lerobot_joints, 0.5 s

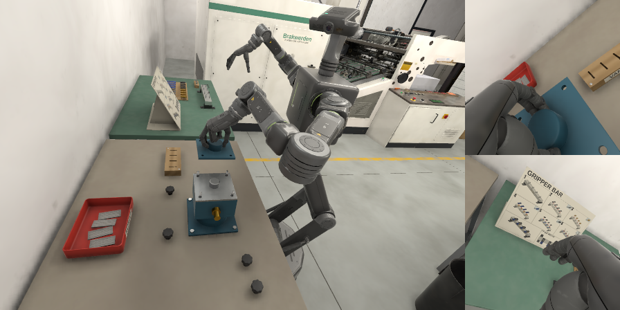R joints 122 91 -84 125 -89 91 -146, 332 -385 366, 0 0 -100, 100 0 0, 96, tips 15 -12 123, 21 106 124, 4 106 125, -13 107 122, -28 104 102. L joints 82 62 -75 134 56 -93 79, 398 233 221, -1 0 -100, -98 -20 1, 46, tips 15 -15 124, 24 -76 125, 6 -76 125, -10 -42 56, -22 -42 51. Torso joints 390. Base. Camera 373 945 641, -5 -84 -54, -99 -2 13
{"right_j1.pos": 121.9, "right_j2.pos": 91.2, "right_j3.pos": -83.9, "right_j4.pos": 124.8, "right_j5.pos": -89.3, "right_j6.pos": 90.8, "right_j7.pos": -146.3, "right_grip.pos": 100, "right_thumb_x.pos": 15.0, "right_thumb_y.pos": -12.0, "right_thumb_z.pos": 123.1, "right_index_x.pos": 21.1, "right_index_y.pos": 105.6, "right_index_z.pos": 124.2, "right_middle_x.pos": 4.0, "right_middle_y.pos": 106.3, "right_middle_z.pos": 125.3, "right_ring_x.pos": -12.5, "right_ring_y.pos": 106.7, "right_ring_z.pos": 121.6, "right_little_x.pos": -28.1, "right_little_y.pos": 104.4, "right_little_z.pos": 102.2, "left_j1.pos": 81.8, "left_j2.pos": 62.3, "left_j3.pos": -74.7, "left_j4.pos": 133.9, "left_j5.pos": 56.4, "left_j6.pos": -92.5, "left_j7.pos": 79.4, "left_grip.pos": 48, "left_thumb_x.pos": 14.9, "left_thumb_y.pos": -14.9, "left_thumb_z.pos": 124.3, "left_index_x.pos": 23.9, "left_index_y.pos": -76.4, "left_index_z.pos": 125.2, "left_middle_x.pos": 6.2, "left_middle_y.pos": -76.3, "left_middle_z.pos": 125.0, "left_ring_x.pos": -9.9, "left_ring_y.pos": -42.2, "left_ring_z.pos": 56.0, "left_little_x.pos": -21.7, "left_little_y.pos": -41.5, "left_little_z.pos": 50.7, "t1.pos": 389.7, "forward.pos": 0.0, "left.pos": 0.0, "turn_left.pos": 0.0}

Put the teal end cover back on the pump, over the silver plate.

{"right_j1.pos": 121.8, "right_j2.pos": 91.2, "right_j3.pos": -84.0, "right_j4.pos": 124.9, "right_j5.pos": -89.4, "right_j6.pos": 90.7, "right_j7.pos": -146.3, "right_grip.pos": 100, "right_thumb_x.pos": 14.9, "right_thumb_y.pos": -12.0, "right_thumb_z.pos": 123.1, "right_index_x.pos": 21.1, "right_index_y.pos": 105.6, "right_index_z.pos": 124.3, "right_middle_x.pos": 3.9, "right_middle_y.pos": 106.3, "right_middle_z.pos": 125.3, "right_ring_x.pos": -12.6, "right_ring_y.pos": 106.7, "right_ring_z.pos": 121.6, "right_little_x.pos": -28.2, "right_little_y.pos": 104.3, "right_little_z.pos": 102.2, "left_j1.pos": 76.8, "left_j2.pos": 87.8, "left_j3.pos": -71.4, "left_j4.pos": 130.1, "left_j5.pos": 62.9, "left_j6.pos": -73.3, "left_j7.pos": 57.4, "left_grip.pos": 33, "left_thumb_x.pos": 16.1, "left_thumb_y.pos": -35.6, "left_thumb_z.pos": 120.7, "left_index_x.pos": 22.7, "left_index_y.pos": -65.3, "left_index_z.pos": 123.3, "left_middle_x.pos": 6.0, "left_middle_y.pos": -66.1, "left_middle_z.pos": 122.1, "left_ring_x.pos": -10.2, "left_ring_y.pos": -41.6, "left_ring_z.pos": 56.2, "left_little_x.pos": -21.0, "left_little_y.pos": -40.7, "left_little_z.pos": 51.1, "t1.pos": 390.1, "forward.pos": 0.0, "left.pos": -0.1, "turn_left.pos": 0.0}
